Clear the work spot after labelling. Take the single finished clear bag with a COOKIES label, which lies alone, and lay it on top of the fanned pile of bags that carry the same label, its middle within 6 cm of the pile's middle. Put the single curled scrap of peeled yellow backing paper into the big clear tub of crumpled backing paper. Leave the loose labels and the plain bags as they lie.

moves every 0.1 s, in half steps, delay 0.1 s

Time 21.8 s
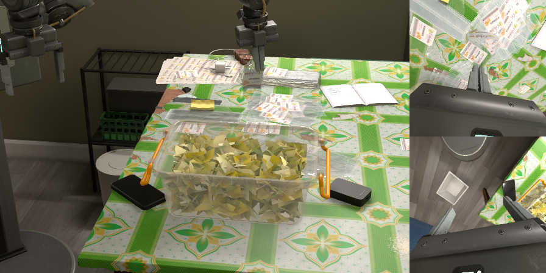C528 R407650596500600500581500559110e340560602 L541681695511599500599489511001e479594723

L541502545509562495500
L541502545509562495500
L541502545511562496500
L544504544512564494500
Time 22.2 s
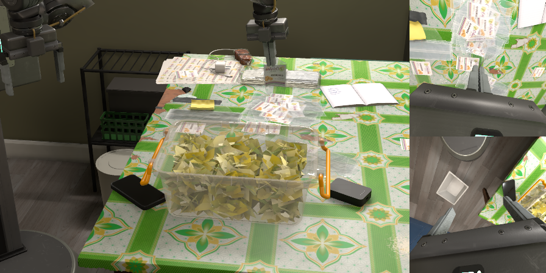C528 R407650596500600500581500559110e340560602 L550681704515599501592487464001e480595721

L543504543512562494500
L543504543512560494500
L541504545512562494500
L540506543514562495500
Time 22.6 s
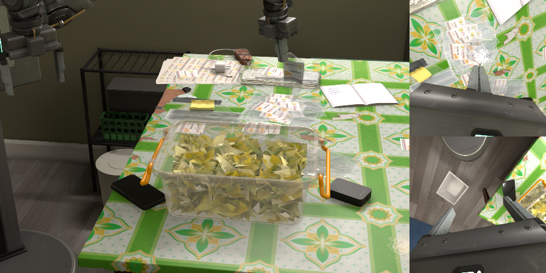C528 R407650596500600500581500559110e340560602 L559682713518598502569489429001e481598719

L535510543512560497500
L522530537511554499500
L501552528510546500500
L472568514506528505500
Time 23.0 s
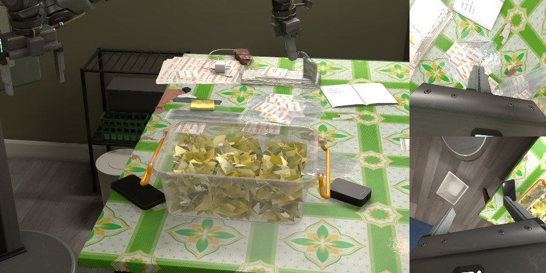C528 R407650596500600500581500559110e340560602 L567685723521598502526496404001e484604719

L451572498502510507500
L439568491499500507500
L436560491498498506500
L436556491498500506500
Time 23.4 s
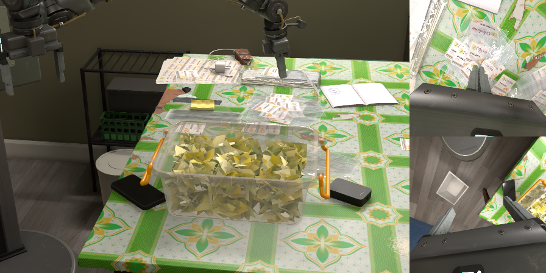C528 R407650596500600500581500559110e340560602 L558700724517598502514500401001e484605723

L437554489499500507500
L435556490499500507500
L439552491498500506500
L448542492499500504500
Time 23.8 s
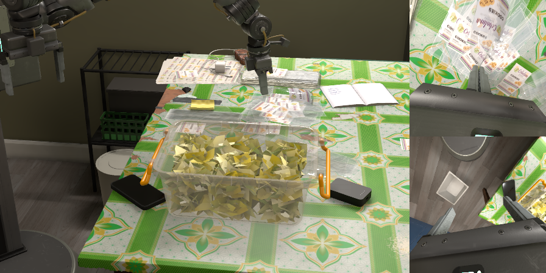C528 R407650596500600500581500559110e340560602 L546711722513599502514500401001e483605728

L461532495499500504540
L478518498500500503540
L493506499502500501539
hold
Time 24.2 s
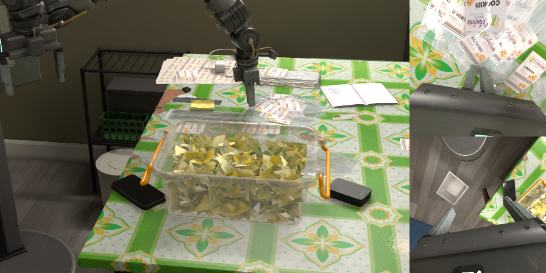C528 R407650596500600500581500559110e340560602 L536720721510599501514499401020e483606730

hold
hold
L500500500
hold
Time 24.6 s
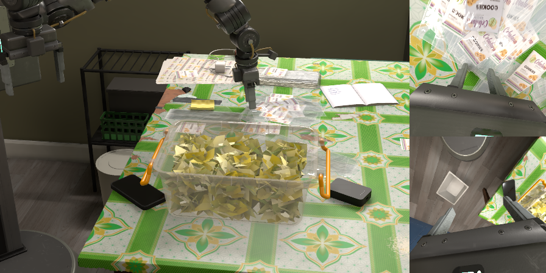C528 R407650596500600500581500559110e340560602 L536720721510599501514500401044e483606730

hold
hold
hold
L494478501500500500506
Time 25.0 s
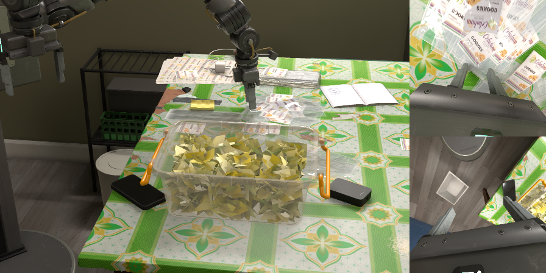C528 R407650596500600500581500559110e340560602 L536720721510599501514500401044e483606730

L483456502499502502505
L459448511500508503500
L433458521501514506490
L417474529499518507500
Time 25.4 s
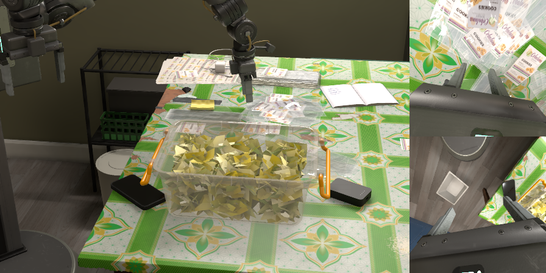C528 R407651596500600500581500559110e340560602 L532713722509600501512500401049e479599732

L407492535500520510491e466458527
L409500536500522510500
L413500534501520508497
L432498526499516507500
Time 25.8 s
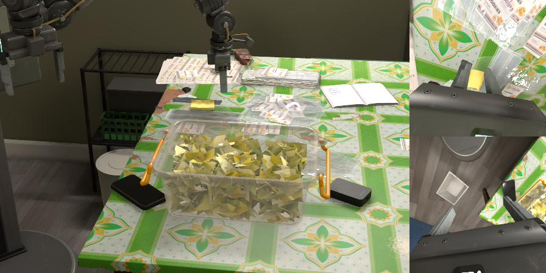C528 R407650596500600500581500559110e340561603 L513710729503600500497500400031e472590739

L453498519501510506500
L477498510500506503500
L493500502
hold
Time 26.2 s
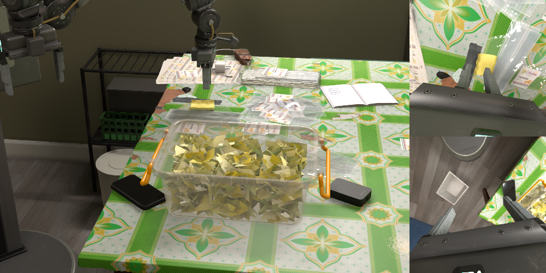C528 R407650596500600500581500559110e340561602 L502710733500600500488500401028e468586742

hold
L494516501
L490534503500498500500
L490548503
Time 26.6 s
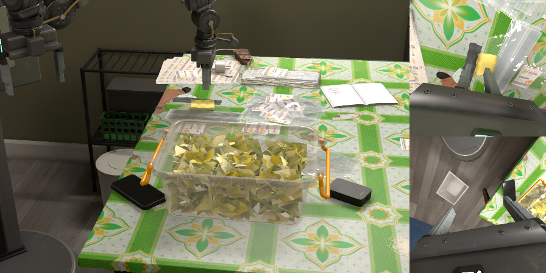C528 R407650596500600500581500559110e340561602 L502711733500600500488500401028e469587742

L492552501
L494544501
L497530500
L498516499
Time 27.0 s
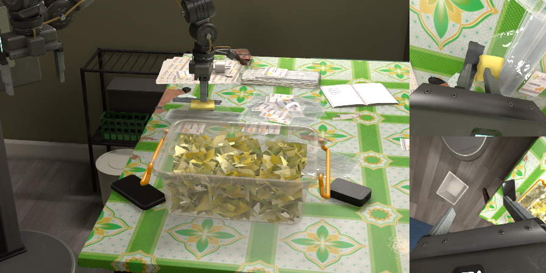C528 R407650596500600500581500559110e340561602 L500721734500600500489500401028e473595744

hold
hold
L500498500500500500472
hold
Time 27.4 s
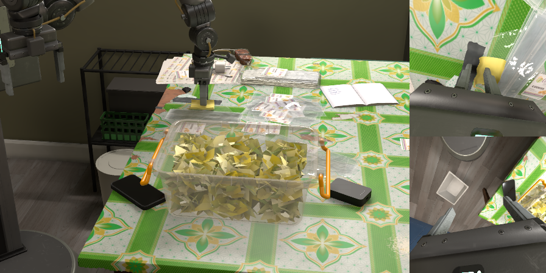C528 R407650596500600500581500559110e340561602 L500724733500600500489500401028e473597745

hold
hold
hold
hold
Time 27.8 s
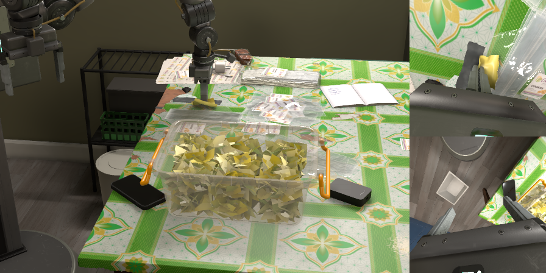C528 R407650596500600500581500559110e340561602 L500723733500600500489500401001e473597744

L499498502
L499478502
L500454500e485460486
L498446499
L498454499
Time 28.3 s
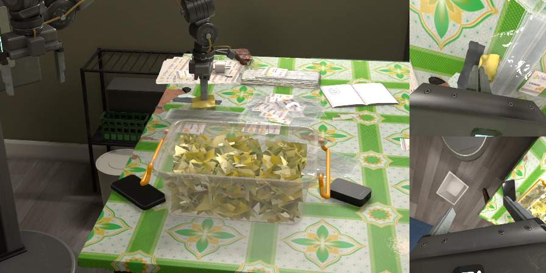C528 R407651596500600500581500559110e340561602 L500720734500600500489500401001e471593743

L500474500
hold
hold
L500500500
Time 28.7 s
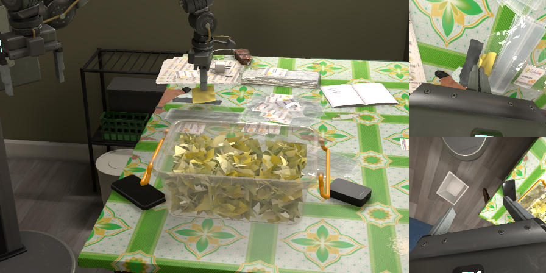C528 R407650596500600500581500559110e340560602 L500712733500600500489500401001e469587742

L498494499
L497474490
L500454477
L501436456
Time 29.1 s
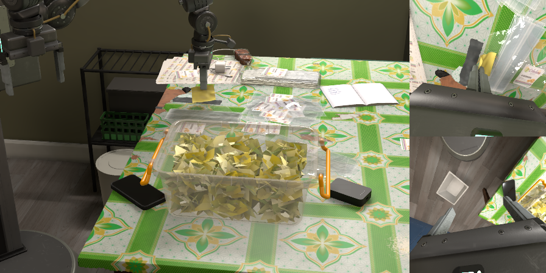C528 R407650596500600500581500559110e340560602 L500710733500600500489500401001e468586742

L499430433498500499500
L499438413
L501450404497500498500e489478479
L501458400497500498500e496496499
